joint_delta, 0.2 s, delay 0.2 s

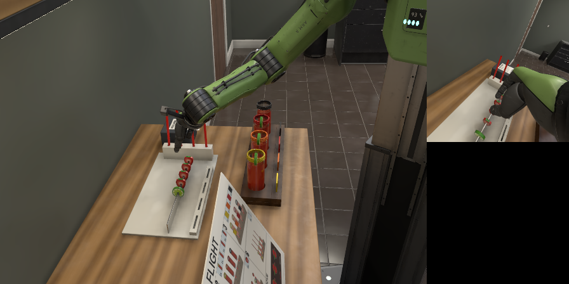R joints -1 40 94 -109 138, 359 -525 1029, 21 -26 -94, -73 -69 3, 9, tips 15 29 125, 15 64 126, 7 44 74, -10 40 66. Torso joints 933. Base. Camera 976 199 1644, -61 -57 -55, -65 75 -6

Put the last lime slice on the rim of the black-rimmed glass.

R495502505499503501t500500500i500500500m500500500r500500500 B557500504
